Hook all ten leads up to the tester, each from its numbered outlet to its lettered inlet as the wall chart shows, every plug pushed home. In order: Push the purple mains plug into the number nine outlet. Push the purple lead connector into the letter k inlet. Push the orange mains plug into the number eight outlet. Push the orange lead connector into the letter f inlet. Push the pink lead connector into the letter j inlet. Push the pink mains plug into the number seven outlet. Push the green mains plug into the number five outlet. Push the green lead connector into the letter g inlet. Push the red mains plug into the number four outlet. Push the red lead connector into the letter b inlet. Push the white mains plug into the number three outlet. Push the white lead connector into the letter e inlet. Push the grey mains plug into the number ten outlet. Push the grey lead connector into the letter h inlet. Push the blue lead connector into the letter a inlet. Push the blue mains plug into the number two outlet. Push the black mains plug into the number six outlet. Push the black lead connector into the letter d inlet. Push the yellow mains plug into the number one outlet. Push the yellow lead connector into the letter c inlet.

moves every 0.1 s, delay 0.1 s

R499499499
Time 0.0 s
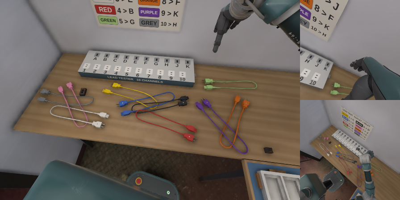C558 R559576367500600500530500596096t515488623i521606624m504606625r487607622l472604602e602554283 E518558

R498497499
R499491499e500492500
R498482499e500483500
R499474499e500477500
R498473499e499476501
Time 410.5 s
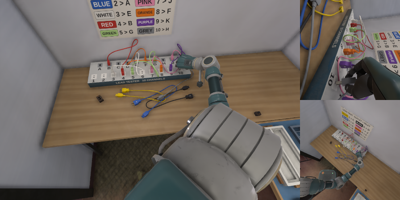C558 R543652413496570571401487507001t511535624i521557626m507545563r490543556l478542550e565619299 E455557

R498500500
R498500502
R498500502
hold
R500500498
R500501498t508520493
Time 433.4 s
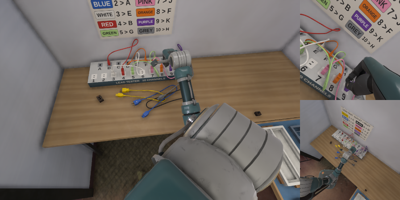C558 R519636398498597525481475595000t513541624i517551626m507544569r490541561l479540555e545630291 E455557

Rm500500499
R500500499t502505498i501497499r500500499
hold
R505499503499502494500t502502499i500501500m500500501r499500500
R511498508497504487500t501493500i499510501m500500503r500500502l500500502
R515498512495505482500t501485500i498519501m500500505r500498503l500499504
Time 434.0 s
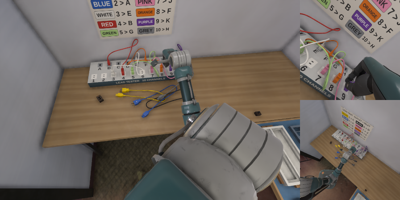C558 R520637399501597525481476595000t513540624i518550625m507544569r490541561l479540555e545629292 E455557

R517499512495506481500t501484500i497523502m500500505r500498503
R516500512495506481500t501489500i499514499r500500502
R515501512495505482500i500505499r500500502
R515503512496504482500i500500499r500501501
R514507512497503483500t500501500i499499499r500501502
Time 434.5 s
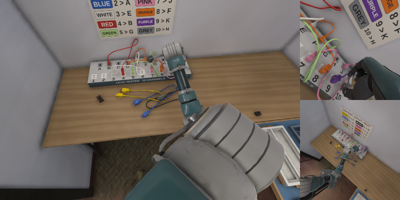C558 R529637406534593515485490598018t514524624i516570626m507544574r490540565l478539559e545624303 E455557

R512511512497502484500t500501500r500501501
R511512512498501485500
R511514511498500487500
R511516509498500490500
R508512505499500494500
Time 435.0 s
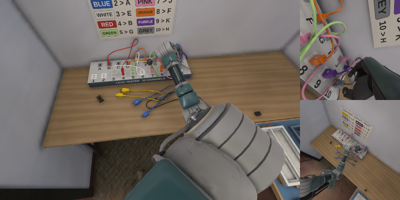C558 R537642412559580509486498599017t515525624i515569625m507544574r490540566l478539559e545620310 E455557

hold
hold
hold
hold
R503503499
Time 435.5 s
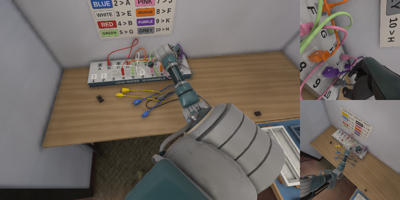C558 R539645414564577509486500599017t515525624i515569625m507544574r490540566l478539559e545620311 E455557

R507507499
R509509499
R509509499
R508508500
R507507500t500501500i500499500
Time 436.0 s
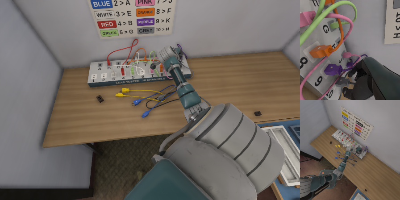C558 R542649414564577509486500599017t515525624i515569625m507544574r490540566l478539559e546620310 E455557

R505505499500500499500
hold
hold
hold
Rt500504500i500495500
hold
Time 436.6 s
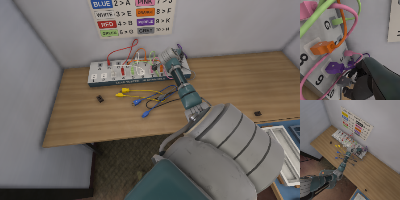C558 R544651415564576509486500599015t515526624i515568625m507544574r490541566l478539559e547620310 E455557

Rt500504500i500495500
Rt500504500i500495500
Ri500495500
Rt500504500i501494500
Rt500499500i501494500
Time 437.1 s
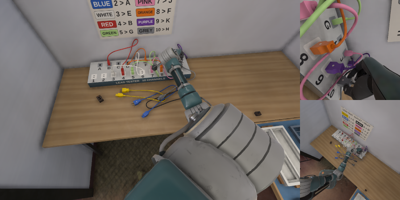C558 R544651415564576509486500599007t515530624i515561626m507544574r490541566l478539559e547620310 E455557

Rt501510497i502489496m500500499r500500499
Rt502522493i504478491m500500497r500500497l501500498
Rt504531488i506471486
Rm500500497r500500497l501501497
Rm500500497r500500497
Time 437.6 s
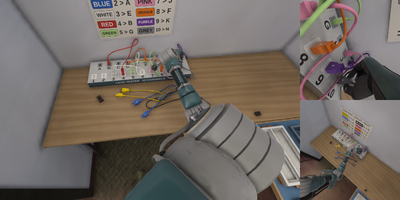C558 R544651415564576509486500599004t515532624i516559625m507544572r490541564l479539558e547620310 E455557

Rm500500497l501500498
Rm500500497r500500497l500500498
hold
Rt503529488m500500497r500500497l500500498
hold
Rm500500497r500501497l500501498
hold
R500500498t505538481i508464479m500500497r499501498l500501498
R500502498t505540479i508462477m500501498r499501498
R500504497i508461477l500501499
